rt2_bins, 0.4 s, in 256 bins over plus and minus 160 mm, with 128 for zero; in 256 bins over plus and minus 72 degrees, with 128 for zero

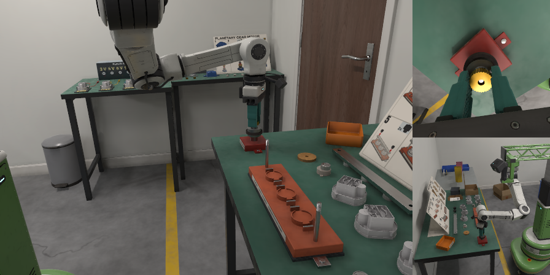R 640 319 87, 0 0 -100, -49 -87 0, 29. Base. Camera 408 -632 411, 7 93 -36, 99 -9 -4

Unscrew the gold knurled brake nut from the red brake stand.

0 128 127 129 128 128 126 146 128 128 128
